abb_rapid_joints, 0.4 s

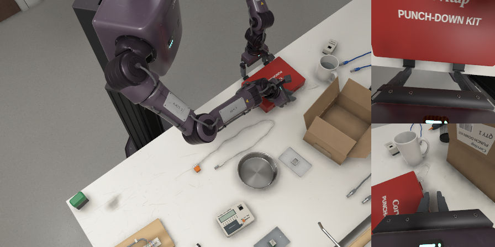R joints 43 9 -87 66 -4 -34 -113, 559 122 789, 61 39 -69, 53 -85 -1, 19. L joints 65 53 -111 99 -49 -21 -87, 380 257 756, 4 0 -100, -61 -79 -2, 110. Torso joints 799. Base. Camera 475 -755 2151, -20 43 -88, 96 27 -9
T_ROB_R: MoveAbsJ [43.3,8.9,-87.3,66.0,-3.5,-34.0,-112.8], vmax, fine, tool0;
T_ROB_R: g_MoveTo 19.0;
T_ROB_L: MoveAbsJ [65.4,53.4,-110.8,98.6,-48.8,-21.5,-87.4], vmax, fine, tool0;
T_ROB_L: g_MoveTo 110.0;
Set_torso [799.2];
Set_base [0.0,0.0,0.0];

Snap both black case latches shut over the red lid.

T_ROB_R: MoveAbsJ [43.2,8.7,-87.4,65.9,-3.6,-33.8,-112.8], vmax, fine, tool0;
T_ROB_R: g_MoveTo 19.8;
T_ROB_L: MoveAbsJ [67.3,53.6,-111.0,100.1,-49.7,-21.2,-86.2], vmax, fine, tool0;
